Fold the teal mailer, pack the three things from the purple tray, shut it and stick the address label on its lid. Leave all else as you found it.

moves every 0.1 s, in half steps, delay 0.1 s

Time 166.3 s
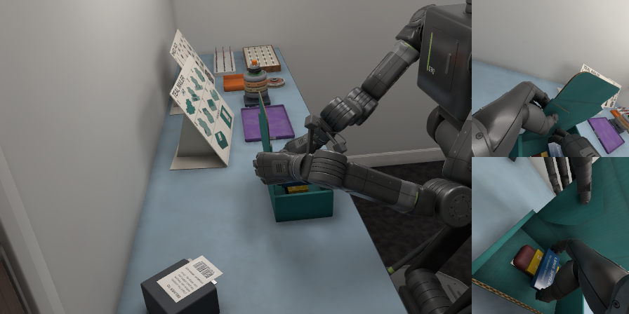C529 R529663508499598521400500495085t514498624i524597625m506598625r490543556l478541551e586638569 L510633488498536593600497504001t517464622i520448625m505448623r488447619l472446608e606649450

Rt501512501i500494501m499494500 L501510502497498497500
R500498503t499502500i500499500m500499500 L498514501498498494500
Rt499499500i500501500m500501500e491492508 L498516501498498491500
R500498503t499499500i500501500m500502500 L498514501
Rt500499500i500502500m500502500e486488509 L500514503498498494500
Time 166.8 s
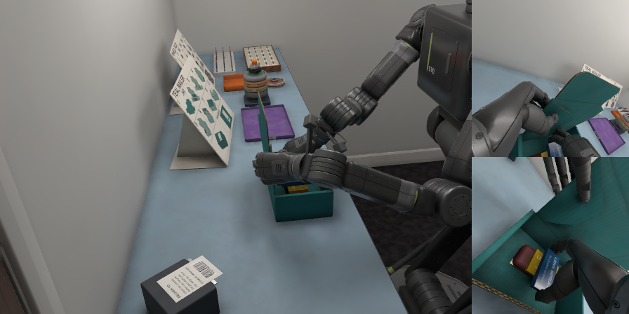C529 R529662509499598521400500495088t514496624i524598625m506599625r490543556l478541551e585638569 L510633488498536593600495504001t517464622i520448625m505448623r488447619l472446608e606649450

Rt500498500i500503500m500502500
R500490503t500494499m500505500r500498502l500499502e484484508 L501514502
R500476503i499503500m500504500r500499504l500499503e476474509
R500462503497500500500t501497500r500497505l501498506e470468514
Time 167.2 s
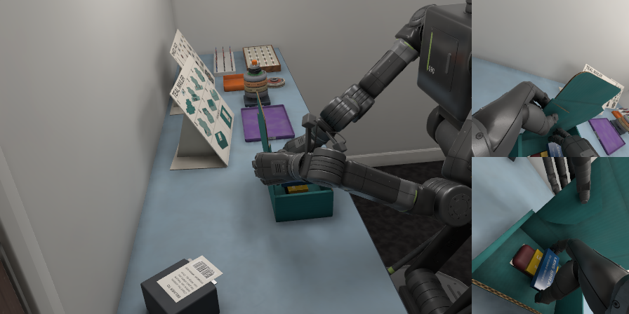C529 R529661509499598521400500495096t514491623i524602625m506603625r490542557l478541552e582634572 L510633488498537593600494505001t517464622i520448625m505448623r488447619l472446608e606648450

R501460504492500499500r500499506l500500504e472472520
R500462510486500499500l500500502e474478532
R501470514477500498500r500501503l500500502e480488545
R501474517469500497500r500500502e484496557
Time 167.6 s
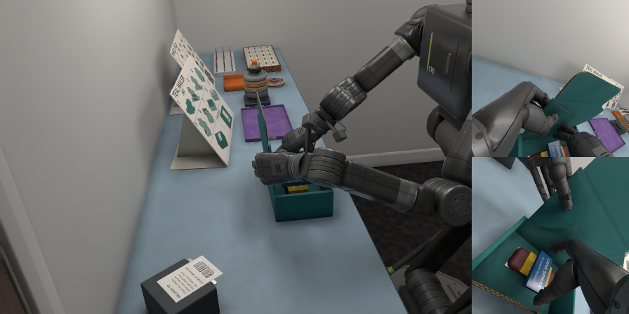C529 R529654509499599514400499495096t515489623i523604625m506604625r490540564l478540556e577630578 L510633488498537593600494505001t517464622i520448625m505448623r488447619l472446608e606648450

R503474516466500497500r500500502e491502559
R501478514470500498500l501500501e498508548
R502488509483500498500
Rl500500501
